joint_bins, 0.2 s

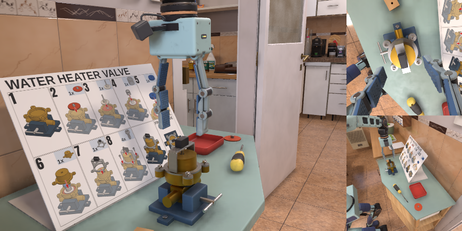R joints 6 26 46 90 -21 74 -39, 471 224 1017, 0 -3 -100, 99 -13 1, 71. Torso joints 284. Base. Camera 240 718 1157, 44 -87 -23, -90 -44 -3

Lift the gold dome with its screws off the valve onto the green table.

129 129 129 127 131 127 128 132 128 128 128 128
